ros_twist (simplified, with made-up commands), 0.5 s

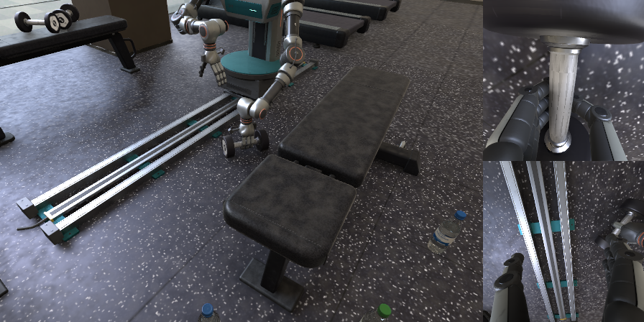R 522 106 331, 0 0 -100, 0 100 0, 126, tips 0 -75 145, 23 74 147, 0 74 147, -23 74 147. L 559 366 40, -1 0 -100, -54 -84 0, 0, tips 0 5 143, 23 -3 145, 0 -7 146, -23 -3 145. Base. Camera 1546 1082 935, -62 -46 -63, -61 79 2

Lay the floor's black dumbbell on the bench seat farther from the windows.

right_twist: {linear: {x: 0.000, y: 0.000, z: 0.000}, angular: {x: 0.00, y: 0.00, z: 0.00}}
right_gripper: {position: 0.126}
right_thumb: {thumb_x: 0.000, thumb_y: 0.000, thumb_z: 0.000}
right_index: {index_x: 0.000, index_y: 0.000, index_z: 0.000}
right_middle: {middle_x: 0.000, middle_y: 0.000, middle_z: 0.000}
right_ring: {ring_x: 0.000, ring_y: 0.000, ring_z: 0.000}
left_twist: {linear: {x: 0.000, y: 0.001, z: 0.137}, angular: {x: 0.00, y: 0.00, z: 0.00}}
left_gripper: {position: 0.000}
left_thumb: {thumb_x: 0.000, thumb_y: 0.000, thumb_z: 0.000}
left_index: {index_x: 0.000, index_y: 0.000, index_z: 0.000}
left_middle: {middle_x: 0.000, middle_y: 0.000, middle_z: 0.000}
left_ring: {ring_x: 0.000, ring_y: 0.000, ring_z: 0.000}
cmd_vel: {linear: {x: 0.000, y: 0.000}, angular: {z: 0.000}}
